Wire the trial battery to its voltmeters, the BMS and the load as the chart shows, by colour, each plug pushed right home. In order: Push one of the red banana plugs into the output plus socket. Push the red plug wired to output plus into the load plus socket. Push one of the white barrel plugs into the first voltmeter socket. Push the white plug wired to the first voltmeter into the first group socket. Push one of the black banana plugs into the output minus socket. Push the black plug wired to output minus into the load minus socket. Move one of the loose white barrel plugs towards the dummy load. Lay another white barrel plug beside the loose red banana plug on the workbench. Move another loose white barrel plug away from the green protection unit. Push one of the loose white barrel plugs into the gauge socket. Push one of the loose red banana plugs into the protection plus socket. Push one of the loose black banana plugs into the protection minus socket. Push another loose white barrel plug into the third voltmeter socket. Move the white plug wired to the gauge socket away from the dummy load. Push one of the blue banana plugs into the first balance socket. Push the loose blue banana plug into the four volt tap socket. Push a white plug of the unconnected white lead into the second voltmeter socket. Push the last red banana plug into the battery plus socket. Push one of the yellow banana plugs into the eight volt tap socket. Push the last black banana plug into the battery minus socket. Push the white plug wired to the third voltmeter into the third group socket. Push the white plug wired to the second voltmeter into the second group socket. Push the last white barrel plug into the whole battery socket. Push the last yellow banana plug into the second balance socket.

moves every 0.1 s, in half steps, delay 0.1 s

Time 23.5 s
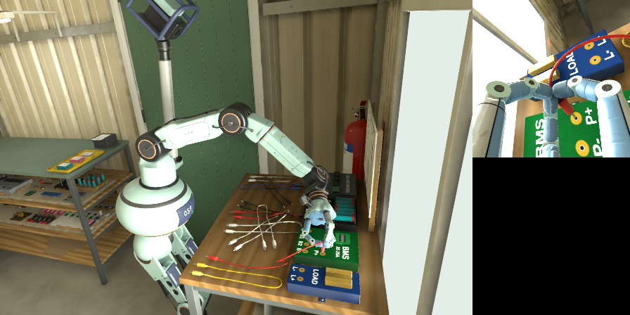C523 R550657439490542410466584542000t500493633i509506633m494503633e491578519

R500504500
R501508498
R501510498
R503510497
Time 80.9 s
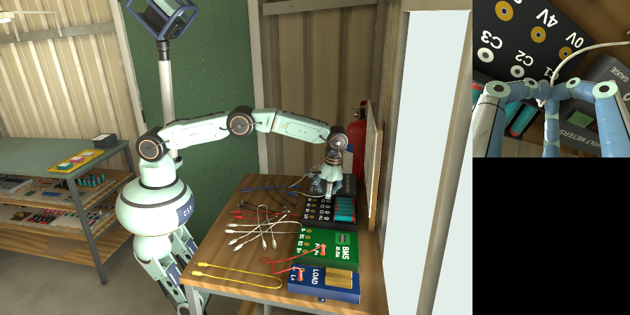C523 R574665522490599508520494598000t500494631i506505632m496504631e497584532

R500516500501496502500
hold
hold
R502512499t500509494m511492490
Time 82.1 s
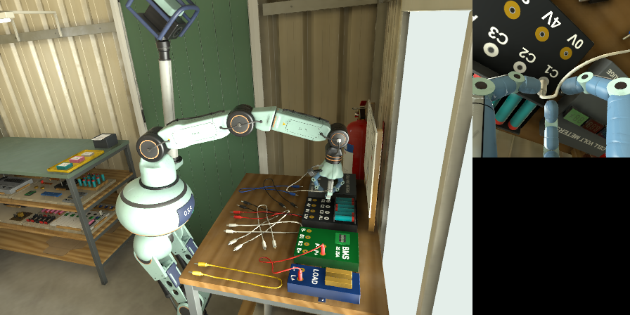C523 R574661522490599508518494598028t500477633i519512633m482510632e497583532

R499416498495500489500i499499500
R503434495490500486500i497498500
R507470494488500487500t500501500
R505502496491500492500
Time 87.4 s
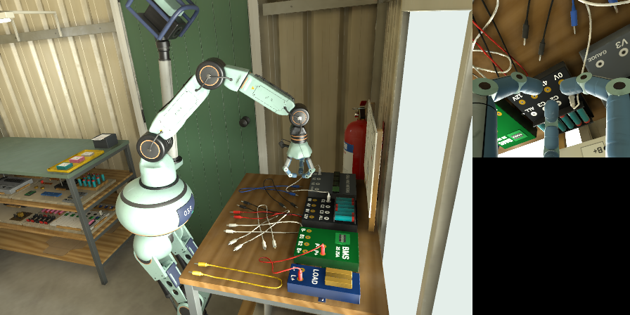C523 R548645531501600500600499506024t500480633i518510632m483510632e472538540

R464512513501564502500
R466514512501564502500
R470516511500562500500
R476518509500558500500
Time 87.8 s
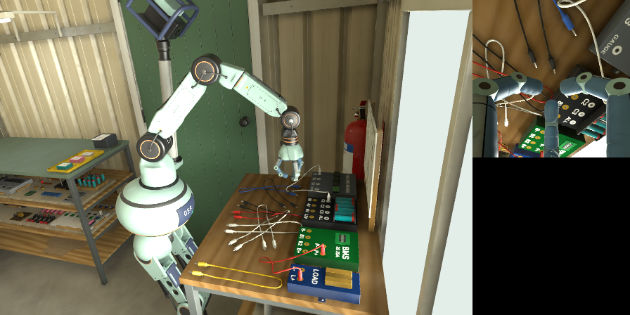C523 R541648533500600500593500464024t500480633i518510632m483510632e470536541

R483518507500550500500
R491514505500534500500
R494510502501522502500
hold
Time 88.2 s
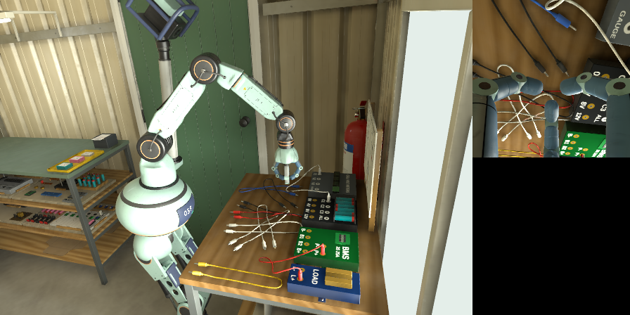C523 R538651535500600500575500434024t500480633i518510632m483510632e469535541

R502502499500502500500
hold
R500500500
R500502500
R500518500
R502538501
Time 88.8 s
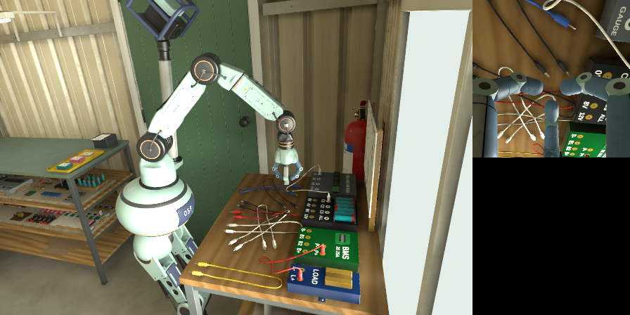C523 R538652535500600500575500434024t500480633i518510632m483510632e470536541

R504558501
R505574503
R504576501
R502570501
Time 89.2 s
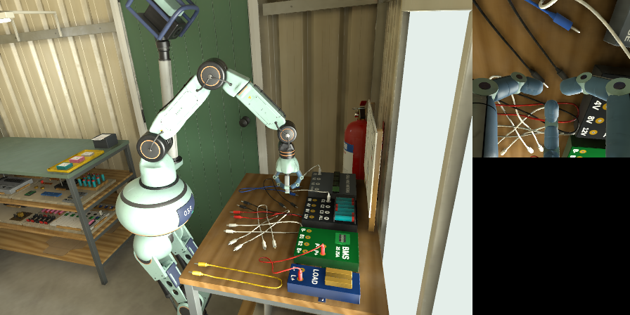C523 R538663535500600500575500434024t500480633i518510632m483510632e475541540

R500556500
R500544500
R500530500
R500518500
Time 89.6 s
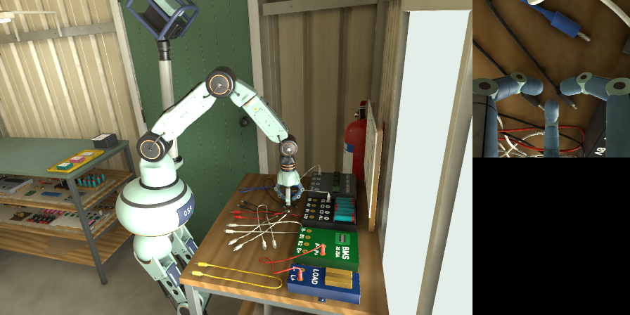C523 R539677535500600500575500434024t500480633i518510632m483510632e481549540

R500508500
hold
hold
Rt500505500i496498500m504497500
hold
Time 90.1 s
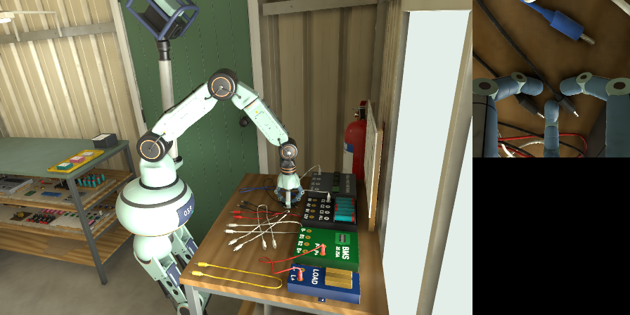C523 R539679535500600500575500434024t500480633i518510632m483510632e482550540

Rt500504500i496498500m504497500
Rt500504500i496497500m504498500
Rt500504500i496497500m504498500
Rt500504500i496497500m504498500
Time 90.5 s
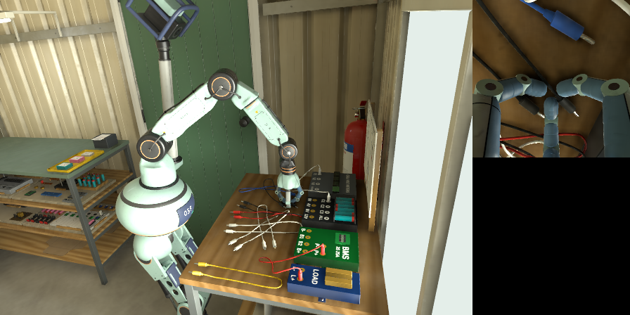C523 R539679535500600500575500434013t500486633i513508632m488507632e482550540

Rt500505500i500501500m504498500
Rt500505500i501501500m505498500
Rt500505500m505498500
Rt500505500m505497500
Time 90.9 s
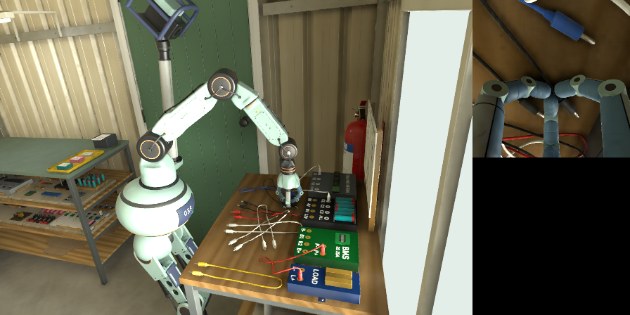C523 R539679535500600500575500434005t500492633i512507633m492504633e482550540

Rt500506500m505497500
Rt500506499m506496499
Rt500506498
Rt500505496i496497498m506496495
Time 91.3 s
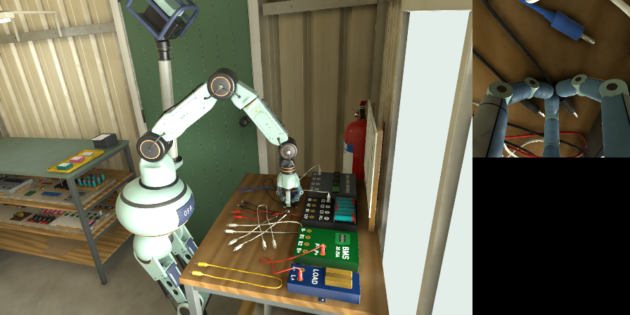C523 R539678535500600500575500434003t500494635i513508633m493505635e482549540

Rt500509493i491494494m511493491
Rt500513490i487492490m516490486
R500502500
R500496500t500508494i492495495m511493491
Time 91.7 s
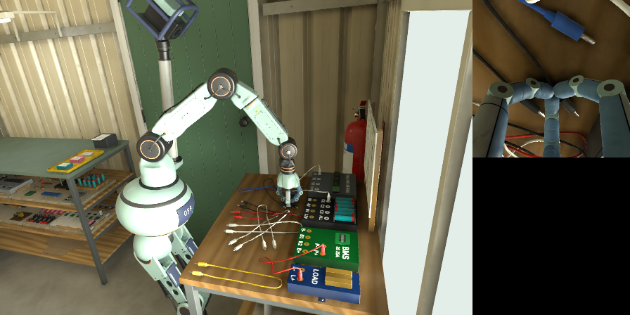C523 R539679535500600500575500434000t500496634i510506632m495504634e482550540

R500484500t500505496i496497497m508495494
R502470499i496498498m507495495
R502458499
R500448500
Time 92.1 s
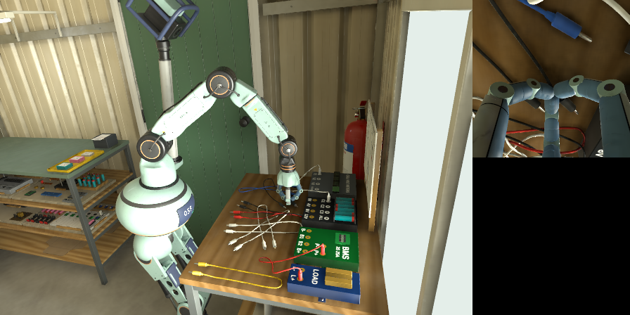C523 R539674535500600500575500434000t500495634i511506632m494504635e480546540

R500442500
R500440500
R500446500
R501458502
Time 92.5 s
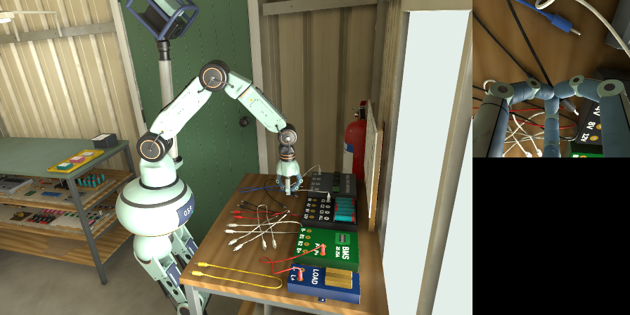C523 R539663535500600500575500434000t500495634i511506632m494504635e475541541

R501474502
R500488500
hold
hold
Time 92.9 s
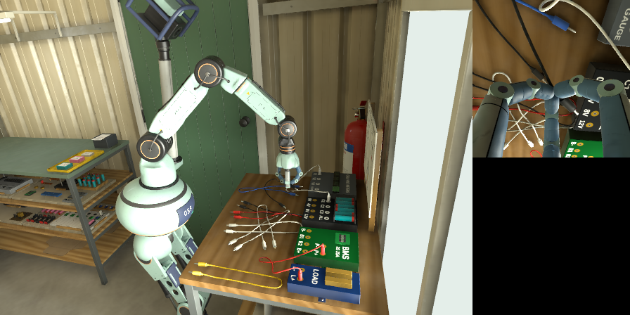C523 R539656535500600500575500434000t500495634i511506632m494504635e472538541

hold
hold
R497474503499500496500
R494442508499500490500
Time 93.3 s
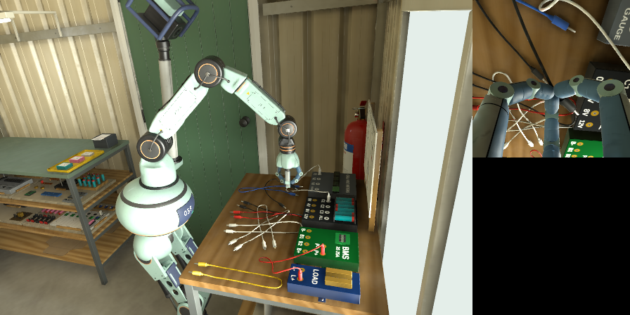C523 R539656535500600500575500434000t500495634i511506632m494504635e472538541

R489400514499498484500
R485370519499498482500
R483356526501500483500
R481358535505504488500
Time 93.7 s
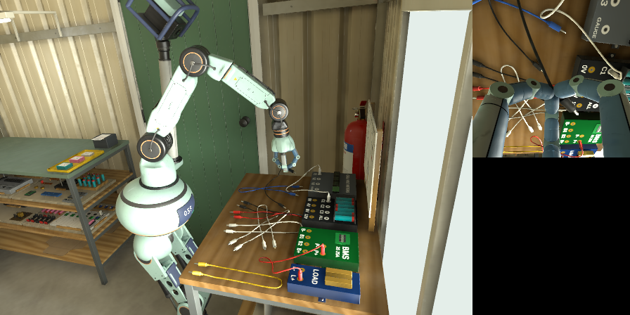C523 R537636538511599499575491435000t500495634i511506632m494504635e457526543

R480358546509508495500
R478362554511508501500
R475370570515506508500
R470378582516506512500
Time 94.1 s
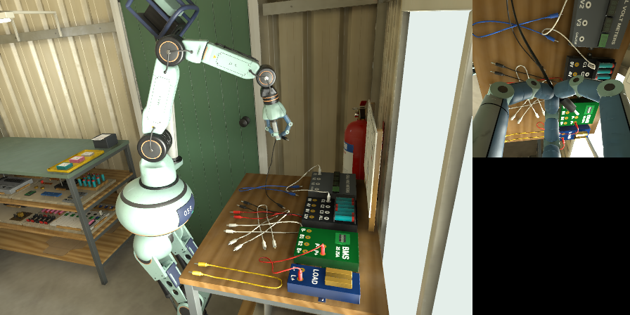C523 R532601550517598505571491430000t500495634i511506632m494504635e436515547

R469378584517504509500
R466378577516502506500
R469382557516504497500
R473390535513506488500
